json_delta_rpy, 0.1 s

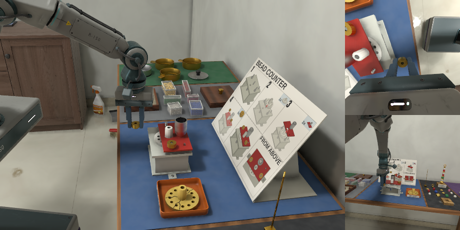R 592 20 112, 0 -1 -100, -100 -10 0, 26. Camera 799 -837 636, -9 87 -49, 99 12 2

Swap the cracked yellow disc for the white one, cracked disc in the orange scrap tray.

{"arm": {"position": {"x": 6.8, "y": 3.2, "z": 6.5}, "rotation": {"roll": 0.1, "pitch": 0.2, "yaw": 11.1}, "grip": 0.13}}
